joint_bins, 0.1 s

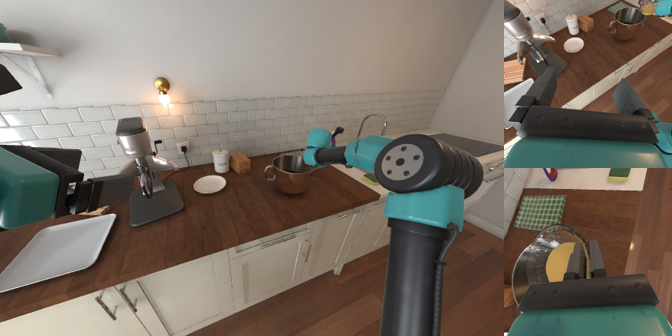R joints 8 26 90 -86 49 -78, 721 -541 277, 45 -66 -59, -86 -50 -9, 10. L joints -53 -29 132 -59 40 -143, 323 170 487, 84 -36 -40, -48 -84 -25, 94. Camera 59 -19 618, 86 -18 -48, -21 -98 0

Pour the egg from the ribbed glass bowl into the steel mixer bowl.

125 132 122 129 139 116 0 128 128 128 128 128 128 255
